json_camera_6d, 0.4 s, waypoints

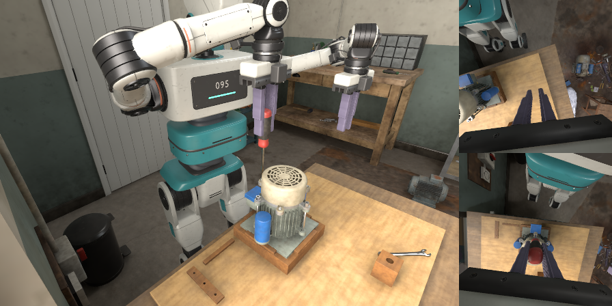R 87 -63 645, 2 87 49, 73 -35 59, 28. L 362 -86 807, 2 87 49, 81 -30 50, 18. Base. Camera 597, -2 -87 -49
{"right": {"position": [0.087, -0.063, 0.645], "rotation": [-0.682, -0.344, 0.645, 0.731, -0.347, 0.588], "gripper": 0.028}, "left": {"position": [0.362, -0.086, 0.807], "rotation": [-0.581, -0.386, 0.716, 0.813, -0.301, 0.498], "gripper": 0.018}, "base": [0.000, 0.000, 0.000]}

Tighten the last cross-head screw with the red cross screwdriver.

{"right": {"position": [0.087, -0.059, 0.648], "rotation": [-0.788, -0.284, 0.546, 0.615, -0.396, 0.682], "gripper": 0.000}, "left": {"position": [0.362, -0.086, 0.807], "rotation": [-0.577, -0.389, 0.718, 0.817, -0.295, 0.496], "gripper": 0.018}, "base": [0.000, 0.000, 0.000]}
